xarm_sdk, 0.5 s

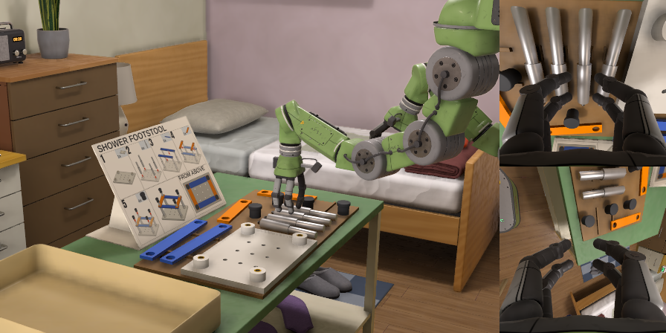R 469 -78 204, 40 13 -91, 89 18 42, 32, tips 18 -24 147, 18 24 146, -18 24 146, -18 -24 146. L 597 171 73, 0 0 -100, -34 94 0, 33, tips 18 25 147, 18 -25 147, -18 -25 147, -18 25 147. Base. Camera -691 1517 741, 70 -65 -29, -68 -73 1
right.set_servo_cartesian([468.8, -77.6, 204.2, 155.2, -2.6, 102.6])
right.set_gripper_position(214)
right.move_thumb(18.4, -24.1, 146.6)
right.move_index(18.4, 23.8, 146.3)
right.move_middle(-18.4, 23.8, 146.3)
right.move_ring(-18.4, -23.8, 146.3)
left.set_servo_cartesian([597.0, 171.0, 73.2, -179.8, 0.1, -160.0])
left.set_gripper_position(226)
left.move_thumb(18.4, 24.8, 146.7)
left.move_index(18.4, -24.7, 146.8)
left.move_middle(-18.4, -24.7, 146.8)
left.move_ring(-18.4, 24.6, 146.8)
base.move(0.0, 0.0, 0.0)

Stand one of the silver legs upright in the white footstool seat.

right.set_servo_cartesian([469.0, -77.4, 204.1, 155.2, -2.5, 102.6])
right.set_gripper_position(218)
right.move_thumb(18.4, -24.3, 146.7)
right.move_index(18.4, 23.8, 146.9)
right.move_middle(-18.4, 23.8, 146.9)
right.move_ring(-18.4, -23.8, 146.9)
left.set_servo_cartesian([598.3, 172.6, 39.1, -180.2, 0.3, -159.5])
left.set_gripper_position(229)
left.move_thumb(18.4, 25.3, 146.9)
left.move_index(18.4, -25.1, 146.9)
left.move_middle(-18.4, -25.1, 146.9)
left.move_ring(-18.4, 24.9, 146.9)
